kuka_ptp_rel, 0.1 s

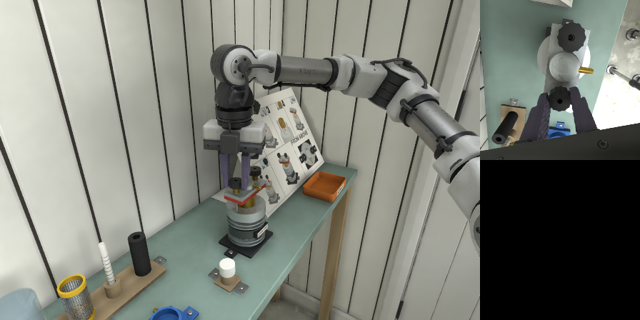R joints 41 110 -75 108 -67 97 127, 661 135 173, 1 0 -100, -82 -57 -1, 27. Torso joints 526. Camera 276 469 445, 68 -61 -41, -67 -74 -2

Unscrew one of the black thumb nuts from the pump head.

PTP_REL {A1 -0.52, A2 -1.23, A3 0.76, A4 -0.12, A5 -0.84, A6 1.39, A7 -11.05}
GRIP(15.6)
